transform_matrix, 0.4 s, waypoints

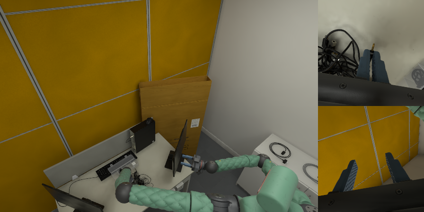R 421 448 551, 14 99 3, -99 14 0, 55. L 428 920 50, 0 0 -100, 43 90 0, 6. Camera -384 524 1702, 77 11 -63, 14 -99 1
right matrix: 0.002 -0.990 0.140 0.421 0.033 0.140 0.990 0.448 -0.999 0.002 0.033 0.551; gripper: 0.055
left matrix: -0.901 0.433 0.003 0.428 0.433 0.901 0.001 0.920 -0.002 0.002 -1.000 0.050; gripper: 0.006

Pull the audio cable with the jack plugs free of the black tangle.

right matrix: 0.002 -0.990 0.140 0.421 0.032 0.140 0.990 0.448 -0.999 0.002 0.032 0.551
left matrix: -0.669 0.743 -0.032 0.434 0.741 0.670 0.050 0.911 0.059 0.010 -0.998 0.095; gripper: 0.000
